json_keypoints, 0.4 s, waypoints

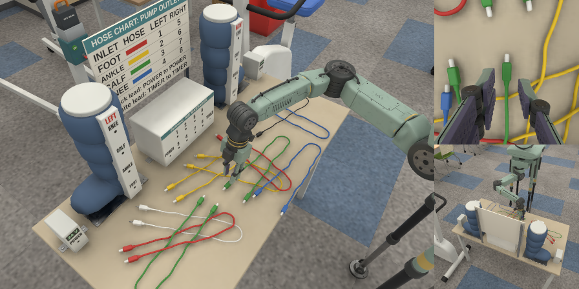R 716 236 66, 1 14 -99, 99 -11 0, 27. Base. Camera 411 758 913, 37 -54 -76, -81 -59 2
{"arm": {"points": [715.1, 219.6, 185.0, 693.0, 238.5, 66.2, 739.9, 233.2, 66.0]}, "base": [0.0, 0.0, 0.000]}

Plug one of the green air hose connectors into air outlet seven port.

{"arm": {"points": [715.0, 219.5, 143.5, 693.2, 238.5, 24.7, 740.1, 233.2, 24.6]}, "base": [-0.2, 0.2, 0.000]}
